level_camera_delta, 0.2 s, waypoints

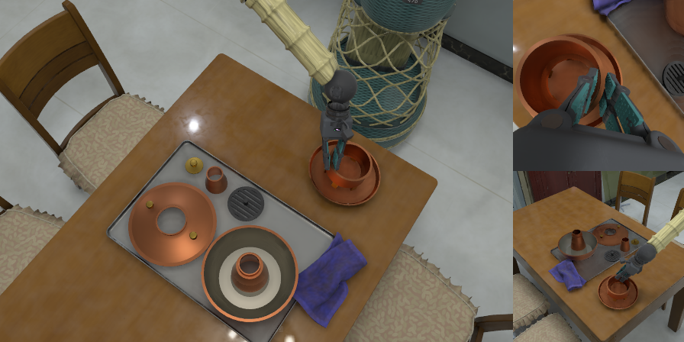R 221 1295 614, -2 85 -53, -100 -2 1, 15. Camera 2181, 0 91 41, 100 0 0

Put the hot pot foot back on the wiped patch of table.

R458493533500508498485
